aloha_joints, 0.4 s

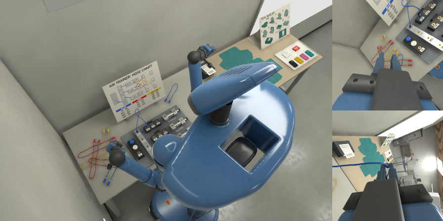R joints 20 27 126 -60 -99 -51, 446 -551 494, 6 -93 -36, -22 -36 91, 12. L joints 32 -3 142 37 -109 -83, 430 282 300, 61 -30 -74, -79 -37 -50, 22. Torso joints 749. Base. Camera -149 500 1586, 36 -39 -85, -70 -72 4
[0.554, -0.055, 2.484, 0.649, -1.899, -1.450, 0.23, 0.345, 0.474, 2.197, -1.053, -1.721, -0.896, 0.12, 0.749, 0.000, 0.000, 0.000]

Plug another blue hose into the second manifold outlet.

[0.554, -0.055, 2.484, 0.649, -1.900, -1.449, 0.23, 0.345, 0.474, 2.197, -1.053, -1.721, -0.896, 0.00, 0.749, 0.000, 0.000, 0.000]
